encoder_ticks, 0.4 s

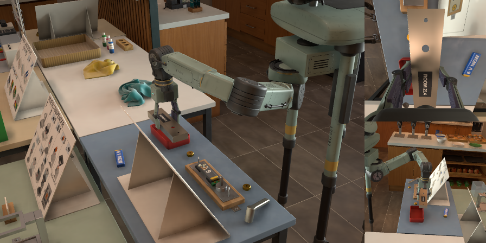R joints -46 109 78 112 68 94 11, 645 -104 920, -1 1 -100, 99 17 0, 57. Torso joints 588. Base. Camera 951 1171 1621, -24 -85 -47, -95 29 -4
1530,3288,2935,3322,2819,3117,2175,57,588,0,0,2048

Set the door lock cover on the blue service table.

1674,3280,3004,3149,2859,3114,2216,50,588,0,0,2048
